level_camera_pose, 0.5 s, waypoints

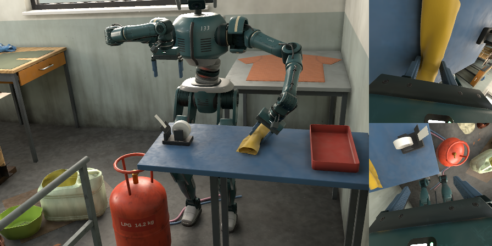R -107 502 1691, 0 100 0, -95 0 33, 110. L 258 740 1494, -51 82 25, -74 -57 36, 48. Base. Camera 769, -3 40 92, 100 7 0
R473625673500600500405500533110 L564685623449582525426443536048 B500500500

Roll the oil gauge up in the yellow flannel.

L563686624467593517416463540034
